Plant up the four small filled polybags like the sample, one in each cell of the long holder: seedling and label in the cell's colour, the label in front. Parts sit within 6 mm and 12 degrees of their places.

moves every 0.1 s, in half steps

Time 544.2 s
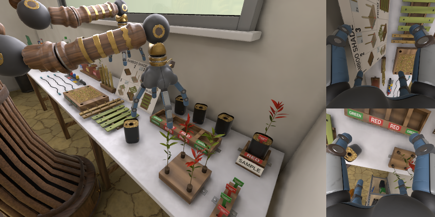C532 R500579385507600505529503404196t500390679i609500679m500609679r391500679e393526361 L442564512504600499507498400195t500610679i610500679m500390679r390500679e365503440

R496498502 L496498502
R485498516502504497500t500506500i494500500m500494500r506500500 L483490502501500498500
R467498537503512492500t500512500i489500500m500489500r511500500 L462476504502500494500
R450500562506520489500t500511500i489500500m500489500r511500500 L441464505503500490500
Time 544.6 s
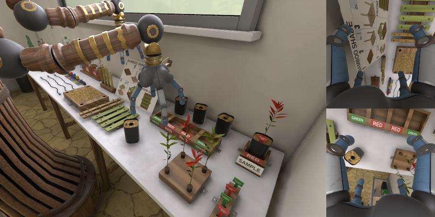C532 R496580391511599507523504403182t500400679i601500679m500601679r399500679e389528363 L438560513507600500507499400195t500610679i610500679m500390679r390500679e362504438

R440506582508526486500t500508500i489500500m500489500r511500500 L428458508505500486500
R438512591508530486500t500505500i489500500m500489500r511500500 L424460510505500486500
R441514594511530486500t500505500i489500500m500489500r511500500 L424464510505500486500
R444516593512530487500t500506500i489500500m500489500r511500500 L423470509504500488500
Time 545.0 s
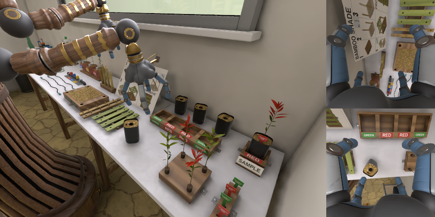C532 R483582411523597510501510401161t500408679i588500679m500588679r413500679e372535371 L422552515519598504507503400195t500610679i610500679m500390679r390500679e349511433

R443516592514528488500t500507500i489500500m500489500r511500500 L422476511504498488500e445520480
R441514591515528487500t500508500i490500500m500490500r510500500 L423482509505498486500e444516478
R441514591515528487500t500508500i496500500m500496500r504500500 L426488509507500488500
R442514589515526487500t500509500i496500500m500496500r504500500 L434492508504500491500
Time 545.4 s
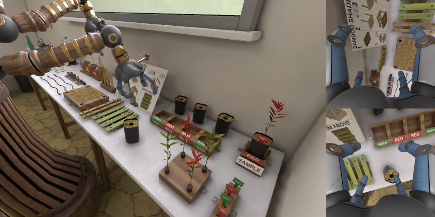C532 R471586431534593515481522404141t500417679i578500679m500578679r422500679e356538377 L406548517529595509508507401195t500610679i610500679m500390679r390500679e335515428

R447512583514524488500t500502500i499500500m500499500r501500500 L450496507503500492500e476496479
R457510570513520490500t500506500i484500499m500484499r515500499 L471500505e496488479
R467508553510516493500t500500499i499500500m500499500r501500500 L489500502
R479506531508508496500t500503500i498500500m500498500r502500500 L497500500
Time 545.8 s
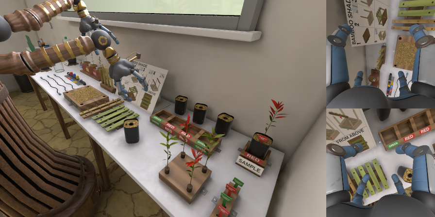C532 R463588445542589517469532410129t500422679i571500679m500571679r429500679e346538379 L401547518532594510508508401195t500610679i610500679m500390679r390500679e332514424

R490502513t500502500i507500500m500507500r494500500
hold
hold
hold
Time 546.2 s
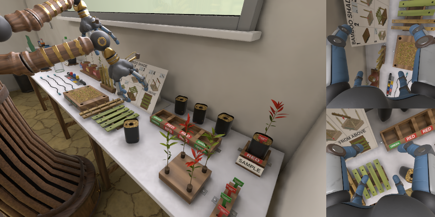C532 R463588445542589518469533411132t500424679i575500679m500576679r425500679e344538379 L401548518531594510508508401195t500610679i610500679m500390679r390500679e332514424

hold
hold
R497496500 L494500501
hold
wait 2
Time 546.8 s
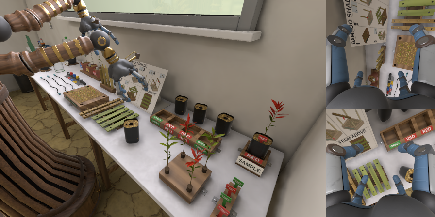C532 R463588445542589518470533411132t500424679i576500679m500576679r425500679e344538379 L401548518531595510508508401195t500610679i610500679m500390679r390500679e332514424

B500498501
B499492505
B499485509
B499477514
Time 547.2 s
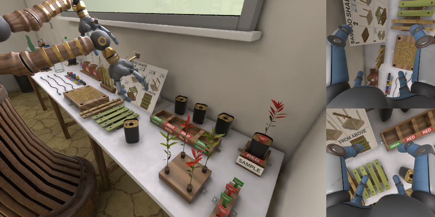C532 R463587445542589518471532410132t500424679i576500679m500576679r425500679e346538376 L400548516531595510510507401195t500610679i610500679m500390679r390500679e333514421

B499469518
R500500493 B498462522
B498457525
B498452529
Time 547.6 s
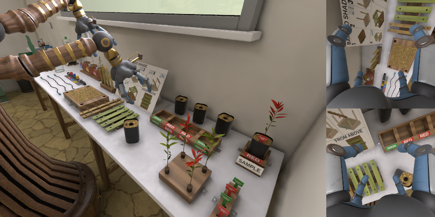C532 R467588439541589522478533408132t500424679i576500679m500576679r425500679e354538365 L399548506530594512517508402195t500610679i610500679m500390679r390500679e338514408

B498448532
B497444534
B497441535
B498439536
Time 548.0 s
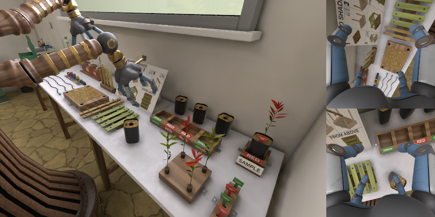C532 R474588434538589526487533406132t500424679i576500679m500576679r425500679e368538348 L399548493529594516527508404195t500610679i610500679m500390679r390500679e348514390

L500498497 B498439536
B498439536
B498440536
B498442535
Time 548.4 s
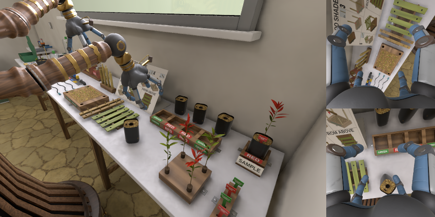C532 R482588428535589530498533406132t500424679i576500679m500576679r425500679e386538331 L401548478527595519538508408195t500610679i610500679m500390679r390500679e362514370

B497446533
B497450530
B498455527
B498460524
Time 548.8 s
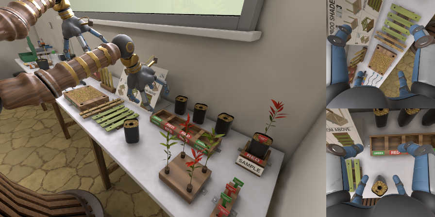C532 R488588424532589533506533406132t500424679i576500679m500576679r425500679e402538318 L403547467525594521546508411195t500610679i610500679m500390679r390500679e374514355

B498467520
B499474516
B499481511
B499488507
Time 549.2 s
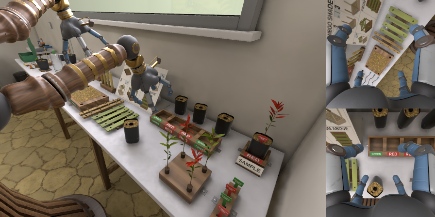C532 R491588422531589534510533406132t500424679i576500679m500576679r425500679e411538312 L405548461524595522549508413195t500610679i610500679m500390679r390500679e382514348

hold
hold
hold
hold
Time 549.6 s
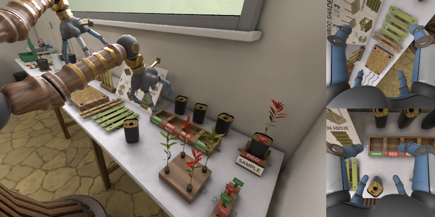C532 R491588422531589534511533406132t500424679i576500679m500576679r425500679e412538312 L404548462524594522550508414195t500610679i610500679m500390679r390500679e382514347

hold
R503498500 L500498497
R516500512
R534502528
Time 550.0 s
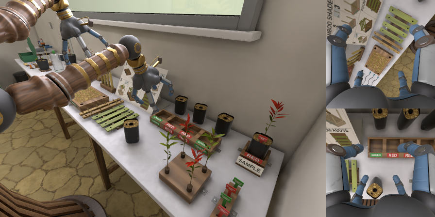C532 R494588424531589534510533406132t500424679i576500679m500576679r425500679e414538312 L404547461524594522550508414195t500610679i610500679m500390679r390500679e382514347

R558502549
R573502566
R574502574499500502500
R572502577
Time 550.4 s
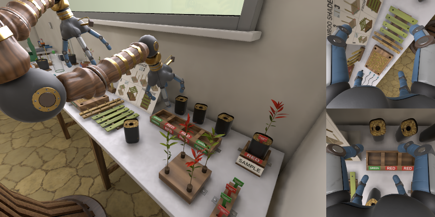C532 R509589439530589533510532406132t500424679i576500679m500576679r425500679e435535322 L404548462524595522550508414195t500610679i610500679m500390679r390500679e382514347

R565504580499500502500
R558510579
R547520571e574454564
R536528558502502501500e559458558
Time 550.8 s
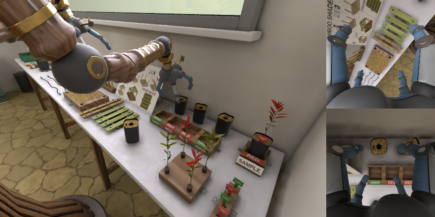C532 R522593455530590532509531405132t500424679i576500679m500576679r425500679e454526337 L404548461524594522550508414195t500610679i610500679m500390679r390500679e382514347

R524532538
R511528521
R504516508
hold
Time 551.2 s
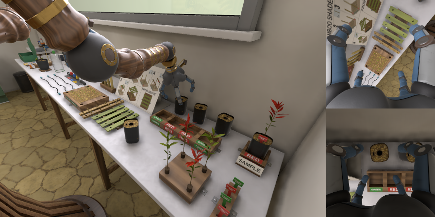C532 R525599460529590532508531405132t500424679i576500679m500576679r425500679e459522343 L404548461524595522550508414195t500610679i610500679m500390679r390500679e382514347

hold
hold
hold
hold
hold
